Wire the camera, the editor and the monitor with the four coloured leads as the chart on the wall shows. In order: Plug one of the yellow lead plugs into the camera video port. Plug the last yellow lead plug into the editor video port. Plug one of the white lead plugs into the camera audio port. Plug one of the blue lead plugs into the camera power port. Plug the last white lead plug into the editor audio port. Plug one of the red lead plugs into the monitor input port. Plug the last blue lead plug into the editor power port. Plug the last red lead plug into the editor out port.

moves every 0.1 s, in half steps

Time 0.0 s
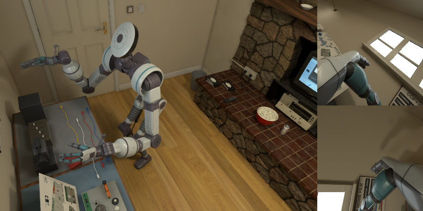C542 R288730594454483413415538538119t521486652i530630654m506630655e361834672 L387777449402483505498539592119t521513652i530370654m506370654e514853536

hold
B499499499
B497495497
B493491495
B489485492
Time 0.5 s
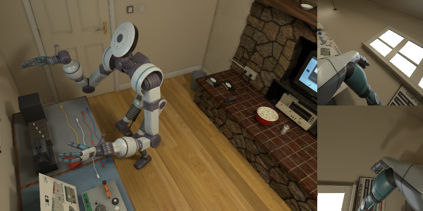C542 R288730597453483413416538538119t521486652i530630654m506630655e361834674 L386777451402483505499539592119t521513652i530370654m506370654e513853538

B486481489
B483476486
B480472484
B477469481
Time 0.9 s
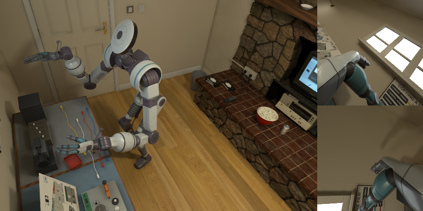C542 R286730615450483415417538541119t521486652i530630654m506630655e361834690 L378777466402483509502539592119t521513652i530370654m506370654e509853548

B475466480
B473464478
B472462478
B471460476
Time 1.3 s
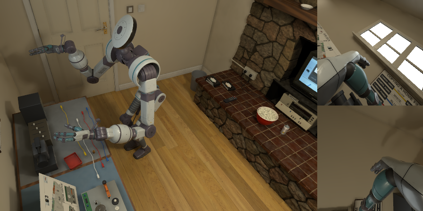C542 R284730645445483418420538546119t521486652i530630654m506630655e364834714 L368777490403483515507539592119t521513652i530370654m506370654e503853564

B470459476
B470460476
B470461477
B472462477
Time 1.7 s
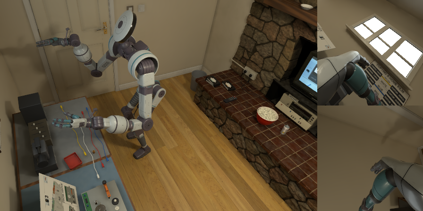C542 R284730678440483422423538551119t521486652i530630654m506630655e368834742 L357777518404483521513539591119t521513652i530370654m506370654e497853582

B473463478
B475466480
B477469482
B480472484
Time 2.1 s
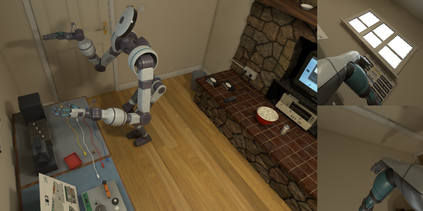C542 R286730707435483426426538555119t521486652i530630654m506630655e374834765 L350777543405483527518539590119t521513652i530370654m506370654e493853599

B483476486
B486480488
B489485491
B492490494
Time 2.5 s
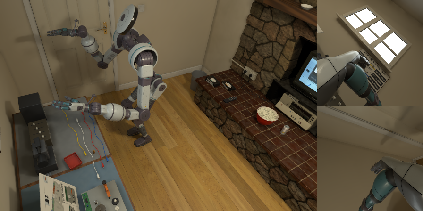C542 R288730724433483428428538558119t521486652i530630654m506630655e377834779 L346777558406483530521539590119t521513652i530370654m506370654e490853609

B496495497
hold
hold
hold
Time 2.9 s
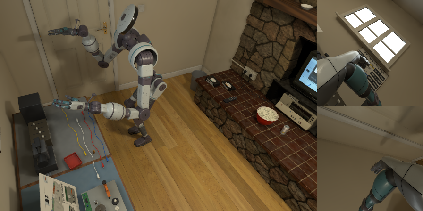C542 R288730726432483428428538558119t521486652i530630654m506630655e378834781 L345777560406483530522539590119t521513652i530370654m506370654e490853611

hold
hold
hold
Li498500500m500512500
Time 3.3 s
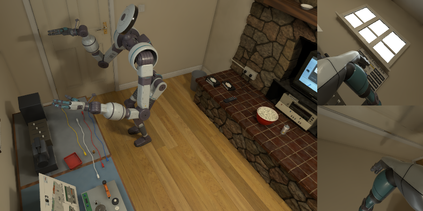C542 R288730726432483428428538558119t521486652i530630654m506630655e378834781 L345777560406483530522539589119t521513652i530370654m506370654e490853610

Li495500500m500542491
Li493500499m501567464
Li494500499m502558446
Lm501530455
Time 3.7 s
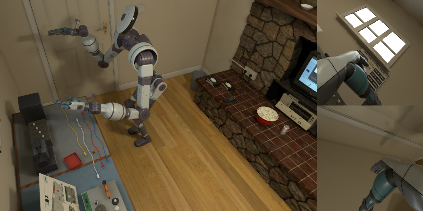C542 R288730726432483428428538559119t521486652i530630654m506630655e378834781 L345777560406483530522539589089t521514652i524371653m507438620e490853610

Lm501508479
Lm501503491
Lm501500494
hold
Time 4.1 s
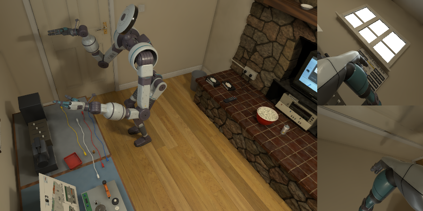C542 R288730726432483428428538559119t521486652i530630654m506630655e378834781 L345777560406483530522539590085t521514652i522371653m508446595e490853610

R500498500501500501500
R499496499503500503500
R499492496507500505500
R497488494512500508500e493492504
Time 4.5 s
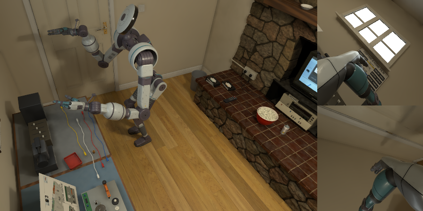C542 R288729726433483428428536559119t521486652i530630654m506630655e378833782 L345777560406483530522539589085t521514652i522371653m509445593e490853610

R496482493516500512500e491492505
R495480491519500515500e491490508
R495476488522500518500e488486514
R495472486526502519500e487484515
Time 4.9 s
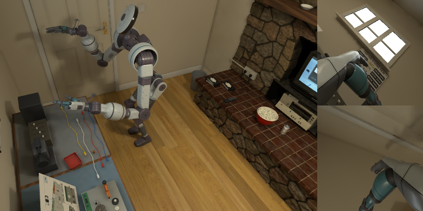C542 R287725724434487426425520563119t521486652i530630654m506630655e376831784 L345777560406483530522539589085t521514652i522371653m509445593e490853610

R494468484529502522500e484480515
R495464483534502526500e484478518
R494464481538504527500e484478521
R494462479541504530500e484474521
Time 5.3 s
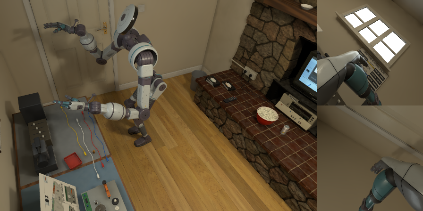C542 R286719720434493425425496566119t521486652i530630654m506630655e372827788 L345777560406483530522539590085t521514652i522371653m509445593e490853610

R495462477544506533500e482472522
R497460476548508535500e482470525
R497460473552510536500e481468526
R497460473555510539500e480464529
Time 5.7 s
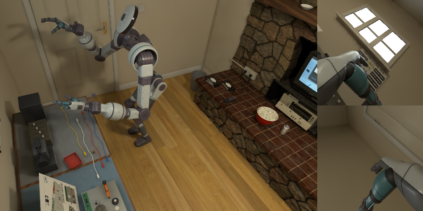C542 R285711715430503428435454561119t521486652i530630654m506630655e368820793 L345777560406483530522539589085t521514652i522371653m509445593e490853610

R497464470558512542500e483464532
R497464470560514545500e483462532
R498462469565518547500e483458532
R498466469567520550500e483456535
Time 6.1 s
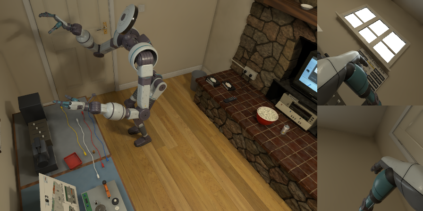C542 R284704710421510440460417538119t521486652i530630654m506630655e364812799 L345777560406483530522539590085t521514652i522371653m509445593e490853610

R500468470569522551500e486452538
R500474470570524552500e487452539
R500472470570526555500e487448539
R500478470571528557500e490448539
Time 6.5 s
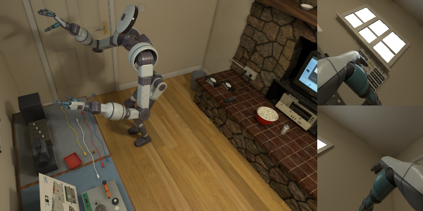C542 R283697704409504459497400496119t521486652i530630654m506630655e361802806 L345777560406483530522539589085t521514652i522371653m509445593e490853610

R500480470572528561500e493444542
R501484472574530563500e495442545
R501490475574530565500e497440544
R502494476574532565500e500440544
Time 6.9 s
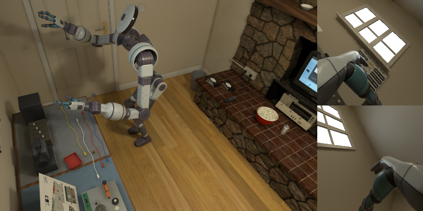C542 R283693699405480477530422445119t521486652i530630654m506630654e359791814 L345777560406483530522539590085t521514652i522371653m509445593e490853610

R501500477574532568500e502438544
R504504478573530571500e505436544
R505510479572530572500e508436544
R509516481572530575500e511432544
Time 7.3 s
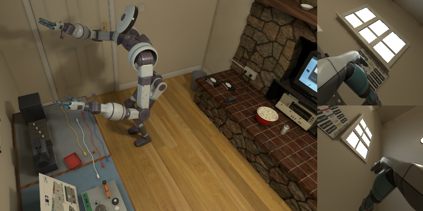C542 R284692695418446479538477410119t521486652i530630654m506630654e360779822 L345777560406483530522539590085t521514652i522371653m509445593e490853611

R513520482570528577500e512434540
R519526482570526577500
R526530484567524579500
R530534486567520582500e520438539
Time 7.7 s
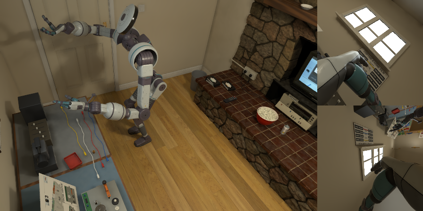C542 R290695690450423461514538409119t521486652i530630654m506630654e363767830 L345777560406483530522539589085t521514652i522371653m509445593e490853610

R533542489564518582500e523440536
R533546494563514581500e525438536
R533556497562512579500e528444537
R528564501560508578500e528448534
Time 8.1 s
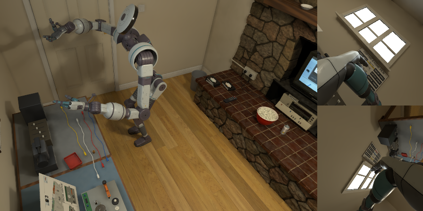C542 R298705687487429430472570434119t521486652i530630654m506630654e367756837 L345777560406483530522539589085t521514652i522371653m509445593e490853610

R524566508561506575500e530452532
R521570516559502573500e530454527
R516578523558500569500e534458531
R511578530557498565500e534458528
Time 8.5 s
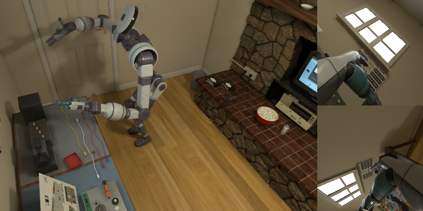C542 R303721688513463408434566465119t521486652i530630654m506630654e374747843 L345777560406483530522539589085t521514652i522371653m509445593e490853610

R508580536555496560500
R505574541554494556500
R504578545553492552500
R501574551550490549500
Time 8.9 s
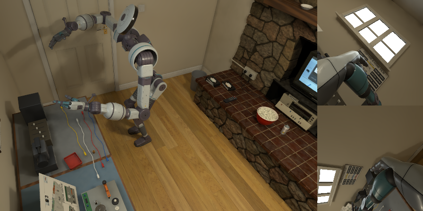C542 R305739696522507403412545484119t521486652i530630654m506630654e380740848 L345777560406483530522539589085t521514652i522371653m509445593e490853610

R499570555549490545500
R499564558546490539500
R499560558545490534500e528478515
R499556558543488532500e526484514
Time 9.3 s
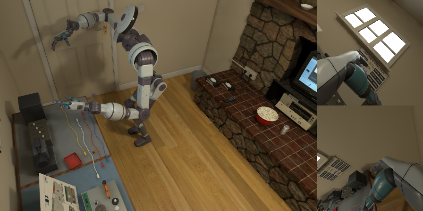C542 R305752706521540411404525488119t521486652i530630654m506630654e387734851 L345777560406483530522539589085t521514652i522371653m509445593e490853610

R498550557540488529500e525486512
R496546555536490524500e525486512
R498542551532490520500e521492511
R498534548528492518500
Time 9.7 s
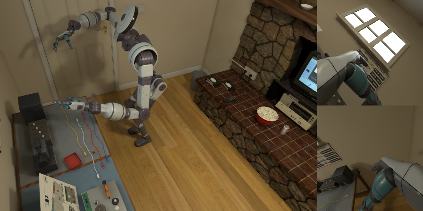C542 R304765719517567428401509485119t521486652i530630654m506630654e392732854 L345777560406483530522539590085t521514652i522371653m509445593e491853610

R497528544525492515500
R498528537522494512500
R497520530518494511500
R498514524515496508500
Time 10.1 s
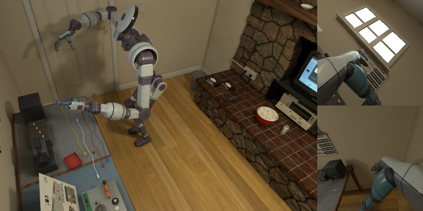C542 R303770728512579439402501482119t521486652i530630654m506630654e395730855 L345777560406483530522539589085t521514652i522371653m509445593e491852610

R499510517510496505500
R501504510506498503500
R501502504
hold
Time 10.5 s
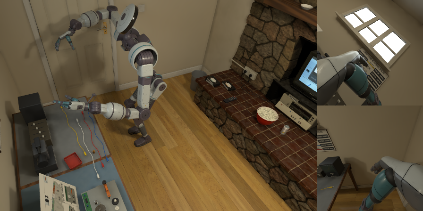C542 R303772730511582444402500480119t521486652i530630654m506630654e397729855 L345777560406483530522539589085t521514652i522371653m509445593e491852610

hold
hold
hold
hold
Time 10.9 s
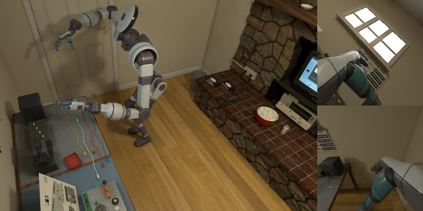C542 R303772730511582444402500480119t521486652i530630654m506630654e396729855 L345777560406483530522539589085t521514652i522371653m509445593e491852610

L497512508500500494500t500497501i500511502
L494524517501502486500t500493501i500514502
L489540529502504476500t500491501i500515501
L487548536503506470500t500490500i500511500
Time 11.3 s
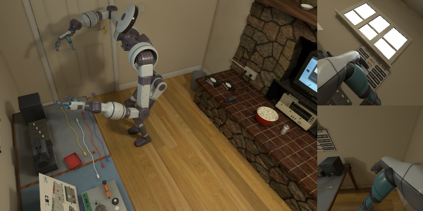C542 R303772730511582444402500480119t521486652i530630654m506630654e396729855 L344780562406489531525537589074t522509653i522383654m509445593e489854615

L483560543501506466500t500490500i500510500
L481564547499508463500t500489500i500510495e498510515
L480570549497508462500t500489500i501511490e501506501
L481570547497510462500t500490499i502510485
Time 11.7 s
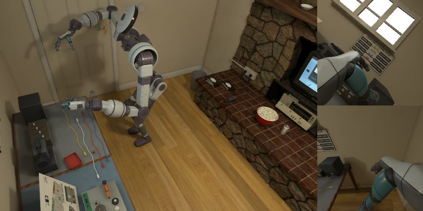C542 R303772730511582444402500480119t521486652i530630654m506630654e396730855 L341795572408513536538528588051t522494653i522400649m509445593e488856620

L480566549496510463500t500490494i502509486
L478568550495510462500t502489485i502509491
L478568550492512461500t502489482i501509497
L477568549492512461500t501492486i500503499
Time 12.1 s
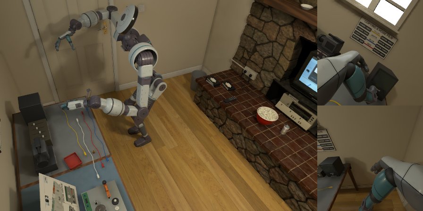C542 R303772730511582444402500480119t521486652i530630654m506630654e396730855 L337810583417537541550520584029t524479640i525412635m509445593e487855619

L477566546490514463500t500492494i500503500
L477566549490514463500t500493499i500501500
L478566547489514464500t500498502i501506498m500501498
L478562547487514465500t500504500i500501500m500501500
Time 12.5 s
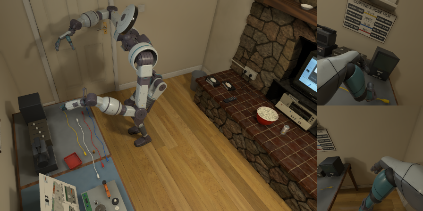C542 R303772730511582444402500480119t521486652i530630654m506630654e396730855 L333823591430556545560512579020t524471634i525415635m509445593e483854614

L478560544486516467500t500502499
L478558542486516467500t501497499m500500501
L480552537487514471500
L483542532488512475500t500497499i500502499
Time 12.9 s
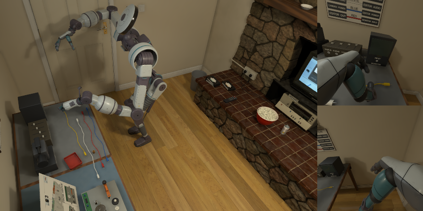C542 R303772730511582444402500480119t521486652i530630654m506630654e396730855 L329837601452575544571504571019t524470634i525416635m509446593e476851608

L489532524491510481500t500492497i501508497m500500497
L492520515493508487500t500498500i500499500m500499500
R500500500 L497510508i500497501
hold
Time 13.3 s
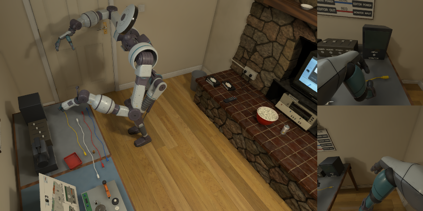C542 R303772730511582444402500480119t521486652i530630654m506630654e396730855 L328842604461582543575500567015t524467633i526417635m509445592e472850606

hold
L499500501
Lm500501500
hold
